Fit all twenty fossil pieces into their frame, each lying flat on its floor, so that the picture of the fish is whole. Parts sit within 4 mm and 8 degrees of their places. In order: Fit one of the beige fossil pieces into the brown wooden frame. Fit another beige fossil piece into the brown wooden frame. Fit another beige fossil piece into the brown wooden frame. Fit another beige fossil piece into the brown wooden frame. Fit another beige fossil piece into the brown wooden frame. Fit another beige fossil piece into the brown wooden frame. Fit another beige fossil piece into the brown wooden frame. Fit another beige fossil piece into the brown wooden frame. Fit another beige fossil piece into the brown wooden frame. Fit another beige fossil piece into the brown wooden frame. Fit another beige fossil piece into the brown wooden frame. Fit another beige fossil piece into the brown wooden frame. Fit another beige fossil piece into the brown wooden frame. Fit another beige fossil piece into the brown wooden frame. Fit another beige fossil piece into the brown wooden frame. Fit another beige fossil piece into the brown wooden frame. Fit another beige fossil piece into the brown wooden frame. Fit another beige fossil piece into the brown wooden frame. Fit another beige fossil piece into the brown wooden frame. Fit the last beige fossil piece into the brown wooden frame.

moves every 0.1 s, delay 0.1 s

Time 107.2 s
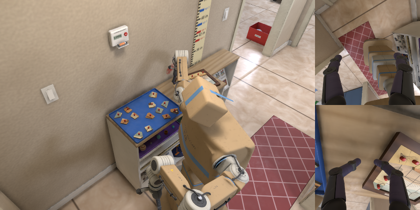C545 R541802629500600500562500579031t500476646i500523646e545703570 L497772369499600500469500595126t500575646i500426647e535696325

R503500498
hold
hold
hold
hold
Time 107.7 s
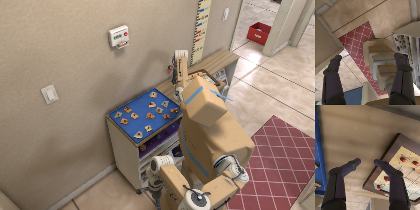C545 R541802629500600500561500579031t500476646i500523646e544703570 L497772369499600500469500595126t500575646i500426647e534696324

R499500493500501500500
R494501488500502500500
R483501479500504500500
R473501470500506500500
R466501462500508500500
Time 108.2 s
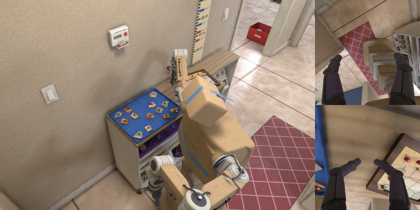C545 R537802625500600500564500577031t500476646i500524646e542699569 L497772369499600500469500595126t500575646i500426647e535696324

R462501458500509500500
R460501456500509500500
R459501455500509501500
R459500456499509501500e482503499
R460500458499509500500
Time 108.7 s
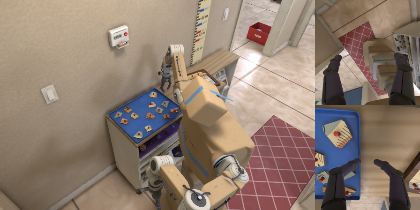C545 R516803605500600501575499566031t500476646i500524646e534687562 L497772369499600500469500595126t500575646i500426647e534696325

R460500457499509500500
R460500457500509500500
R460500457500509500500
R459500456500509500500
R460500456499509501500
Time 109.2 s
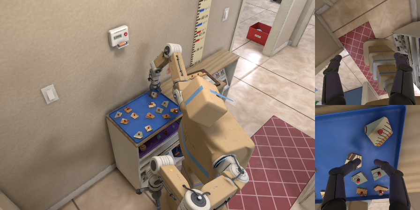C545 R495802583500600501585499553031t500476646i500524646e528685560 L497772369499600500469500595126t500575646i500426647e534696324

R460500456500509501500
R461500456500509500500
R460500455500509500500
R461499456499509500500
R461499456499509501500
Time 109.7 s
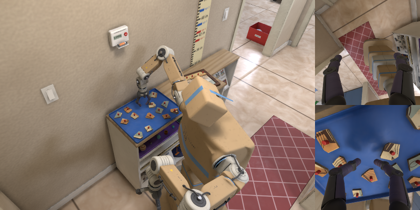C545 R472803562501600501592499538031t500476646i500524646e516691559 L497772369499600500469500595126t500575646i500426647e534696324

R460499456500509501500
R460500456500509501500
R461501456499509501500
R464503458499508501500
R473505467499506501500
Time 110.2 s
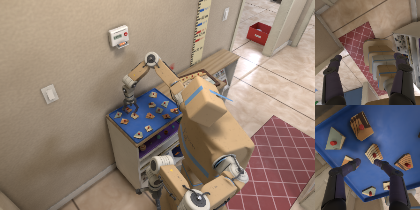C545 R451803541501600501598499522031t500476646i500524646e497696549 L496772369499600500469500595126t500575646i500426647e535696324

R483505477499504501500
R494504488
R500503495
hold
hold
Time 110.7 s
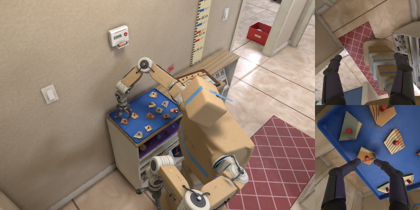C545 R442805531500600501599499516031t500476646i500524646e488698540 L497772369499600500469500595126t500575646i500426647e535696324

hold
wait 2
R503504498t500504500i500496500
R503508498
R503511498t500504500i500496500
R503511498t500504500i500496500
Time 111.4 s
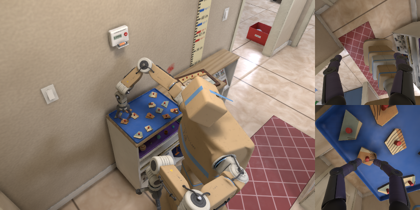C545 R442807531500600500599500516026t500479646i500521646e487699540 L497772369499600500469500595126t500575646i500426647e535696324

R503508499t500504500i500496500
Rt500504500i500496500
Rt500504500i500496500
Rt500504500i500496500
Rt500504500i500496500
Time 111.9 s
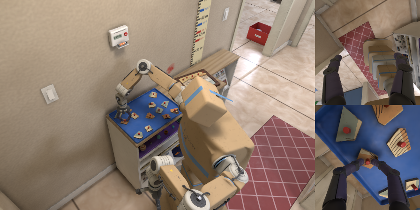C545 R441810531500600501599500516014t500484646i500516646e486701540 L497772369499600500469500595126t500575646i500426647e535696324

R503498498t500504500i500496500
R503494498t500499500i500499500
R504491499t500503498i500494497
R504490499t500507497i500488495
R503491499t500510496i500485494
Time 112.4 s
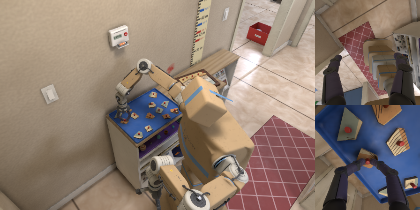C545 R441808531500600500599500516009t500487646i500513646e487700540 L496772369499600500469500595126t500575646i500426647e535696324

R503494499
Rt500510496
hold
hold
R503492498i500486494
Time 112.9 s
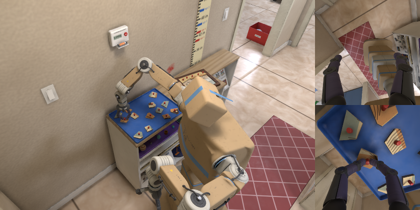C545 R441806531500600500599500516006t500488645i500511646e488698540 L497772369499600500469500595126t500575646i500426647e535696324

R503484498
R504480498
R504483499
R503490499
hold
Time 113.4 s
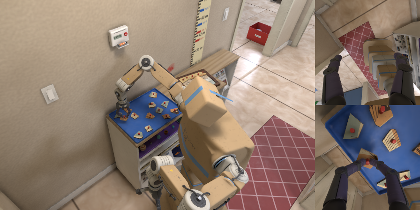C545 R441799531500600500599500516006t500488645i500511646e490694540 L497772369499600500469500595126t500575646i500426647e535696324

hold
hold
B498499500
B490496500
B479491500
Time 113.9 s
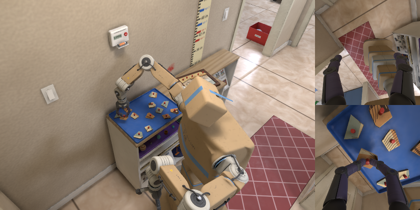C545 R441798531500600501599500516006t500488645i500511646e491694540 L497772369499600500469500595126t500575646i500426647e535696325

B468486500
B458482500
B449479500
L504502499 B442476499
R504499498 B438474499
